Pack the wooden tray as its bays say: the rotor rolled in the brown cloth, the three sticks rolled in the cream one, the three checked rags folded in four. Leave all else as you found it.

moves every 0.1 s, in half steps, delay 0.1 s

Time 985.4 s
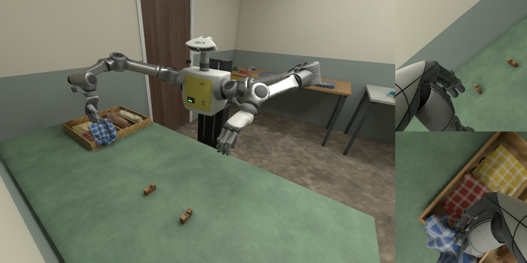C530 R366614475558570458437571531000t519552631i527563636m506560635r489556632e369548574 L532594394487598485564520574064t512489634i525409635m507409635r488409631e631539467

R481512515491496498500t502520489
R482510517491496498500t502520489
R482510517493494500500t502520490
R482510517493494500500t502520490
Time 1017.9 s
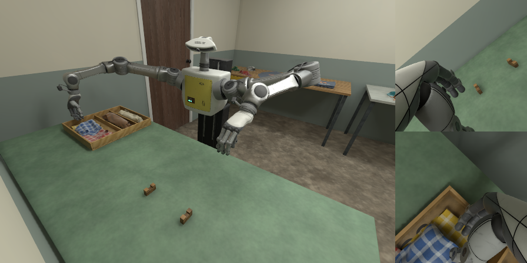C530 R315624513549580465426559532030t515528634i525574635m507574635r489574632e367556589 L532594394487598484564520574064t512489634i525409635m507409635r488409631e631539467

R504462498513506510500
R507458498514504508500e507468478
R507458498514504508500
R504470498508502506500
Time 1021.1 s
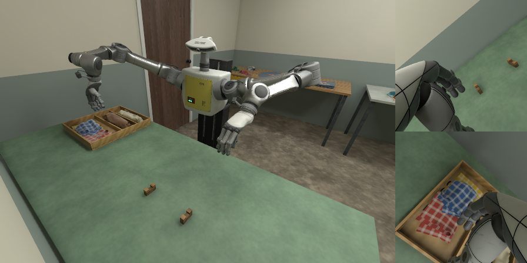C530 R365595486534591477424541550058t512513634i525588635m507588635r489588632e374534571 L533595393487598485564520574064t512489634i525409635m507409635r488409631e631539467

R425526541500502503500t500499500r500501500e493512520
R432526536502502504500
R437524532502502504500i500501500m500501500
R443526532
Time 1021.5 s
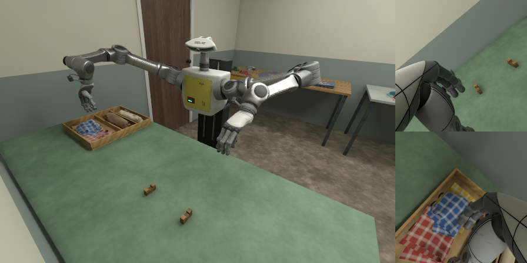C530 R348601494533592478424540552060t512513634i525589635m507589635r489590632e372537576 L532594394487598484564520574064t512489634i525409635m507409635r488409631e631539467

R446526531500502503500r500501500
R450526529502504504500
R455526526
R460526522
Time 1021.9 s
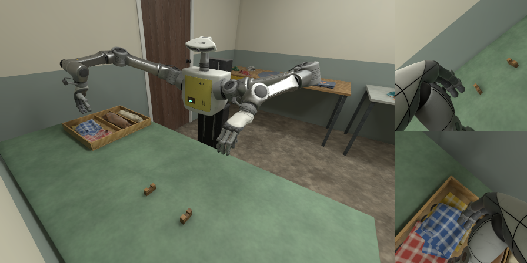C530 R336607500532593479424538553061t512513634i525590635m507590635r489590632e370541579 L532594394487598484564520574064t512489634i525409635m507409635r488409631e631539467

R463526522
R467526520
R468528518
R471528515
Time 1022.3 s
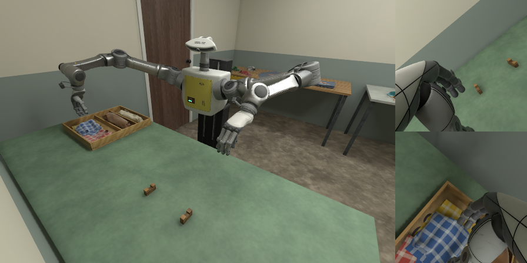C530 R328613504531593479425538554061t512513634i525590635m507590635r489590632e369544580 L532594394487598485564520574064t512489634i525409635m507409635r488409631e631539467

R475528516
R479526514
R484524511
R491514505
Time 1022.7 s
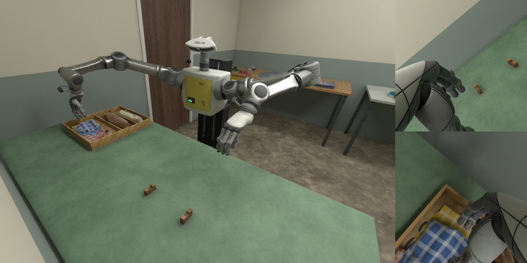C530 R322620507531593479424538554061t512512634i525590635m507590635r489590632e368548580 L532594394487598484564520574064t512489634i525409635m507409635r488409631e631539467

hold
R502498501499500502500
R503498502
hold
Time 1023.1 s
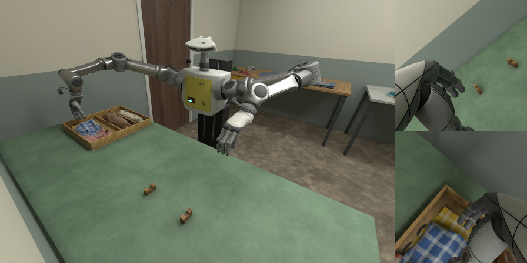C530 R321622508531593479424537554061t512512634i525590635m507590635r489590632e368549579 L532594394487598484564520574064t512489634i525409635m507409635r488409631e631539467

R500500503
R502514501
R506528499
R506530499
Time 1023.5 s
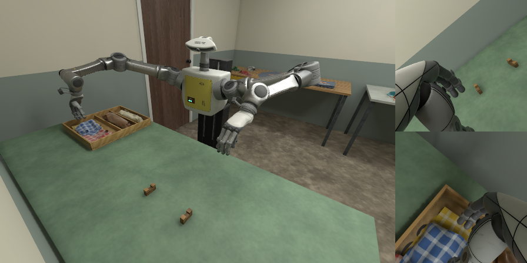C530 R321623508531593479424537554061t512512634i525590635m507590635r489590632e368549580 L532594394487598484564520574064t512489634i525409635m507409635r488409631e631539467

R506526499
R504520501
R504516501e500502490
R503512500
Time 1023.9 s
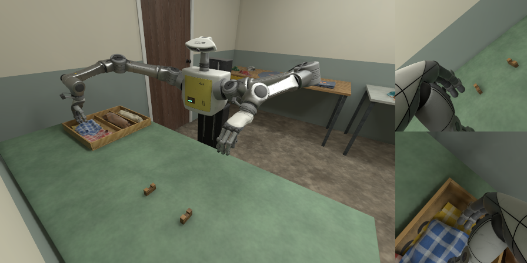C530 R322629507531593479424537554061t512512634i525590635m507590635r489590632e367552579 L532594394487598485564520574064t512489634i525409635m507409635r488409631e631539467

R503508500
hold
hold
hold
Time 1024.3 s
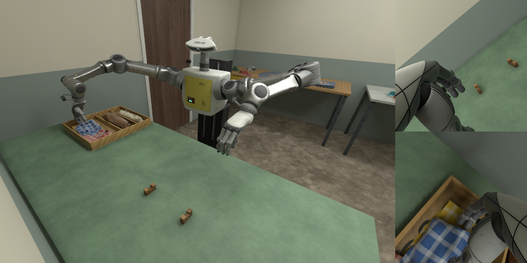C530 R322632507531593479424537554061t512512634i525590635m507590635r489590632e367552578 L532594394487598485564520574064t512489634i525409635m507409635r488409631e631539467

Rt501503500i500496500m500497500r500497500
Rt500504499i500497500m500499500r500496500
Rt501514498i499492499m500496499
Rt500501500i500499500m500498500
Rt500500501i500497500m500495500r500496500
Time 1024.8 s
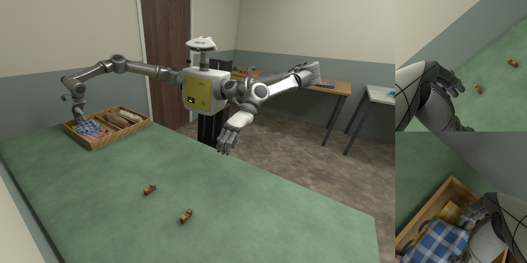C530 R322631507531593479424537554051t513519634i525585635m507587635r489587632e367552578 L532594394487598484564520574064t512489634i525409635m507409635r488409631e631539467

Rt500499501i500498501m500496501r500495500
Rt500504499i500498500m500499500
Rt501514497i500493499m500498499
R502500501t500501500i500498500m500497500r500497500
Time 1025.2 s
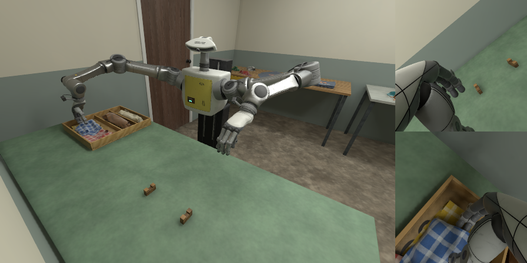C530 R322631507531593479424537554046t514520634i525582635m507583635r489582632e367552578 L532594394487598484564520574064t512489634i525409635m507409635r488409631e631539467

Rt500500501i500497500m500496500r500496500
R502500501t500500502i500497501m500496501r500494500
R502500501m500495500r500494500
R502502501t501504500i500496500m500493500r500494500
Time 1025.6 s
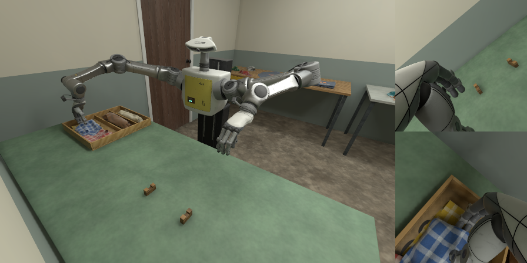C530 R322632507531593479424537554037t514525634i525577635m506579635r489578632e367552578 L532594394487598484564520574064t512489634i525409635m507409635r488409631e631539467

Rt501506500i500494500r500494500
Ri500492500m500493500r500494500
R500500503t501505500i500495500r500494500
Rt501505500i500494500m500495500r500494500
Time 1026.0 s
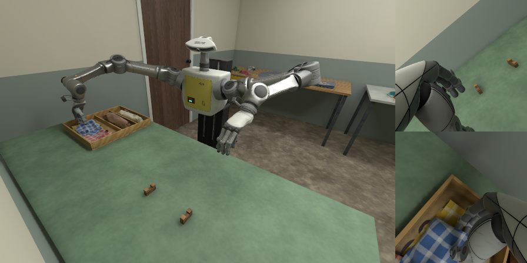C530 R322632507531593479424537554023t515531635i525570636m506571635r489570632e367552578 L532594394487598484564520574064t512489634i525409635m507409635r488409631e631539467

Rt501505500i500494500m500495500r500494500
Rt501505500i500494500m500495500r500494499
Rt501505500i500495500m500495500
Rt501505500i500494500m500495500r500495500
